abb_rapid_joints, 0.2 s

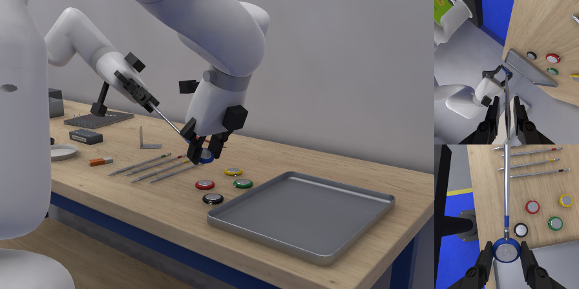R joints 42 8 -15 110 29 55 -80, 513 -18 132, -1 41 -91, 100 3 0, 44. L joints 22 -1 -31 123 66 83 98, 506 187 200, 4 -92 -39, 76 28 -59, 22. Camera -8 -685 388, 61 74 -28, 77 -64 0
T_ROB_R: MoveAbsJ [41.9,7.6,-15.5,110.0,29.1,55.4,-80.4], vmax, fine, tool0;
T_ROB_R: g_MoveTo 43.5;
T_ROB_L: MoveAbsJ [21.8,-1.0,-31.4,123.0,66.1,83.5,97.5], vmax, fine, tool0;
T_ROB_L: g_MoveTo 22.0;

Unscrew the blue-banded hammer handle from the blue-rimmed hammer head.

T_ROB_R: MoveAbsJ [41.8,7.5,-15.5,110.1,29.3,55.4,-80.6], vmax, fine, tool0;
T_ROB_R: g_MoveTo 33.7;
T_ROB_L: MoveAbsJ [21.4,-0.8,-31.0,122.7,65.8,83.7,66.8], vmax, fine, tool0;
